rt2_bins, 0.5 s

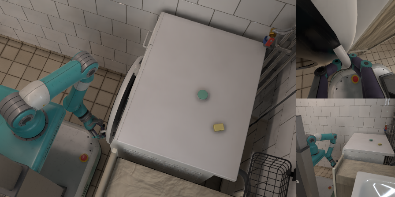R 165 -248 484, -28 -68 -68, -96 16 24, 0, tips 0 -5 119, 10 -2 119, -10 4 122. Camera -184 -499 2067, 36 6 -93, 31 -95 6

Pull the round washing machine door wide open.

0 141 186 128 129 109 116 255 128 128 128 128 126 128 128 129 129
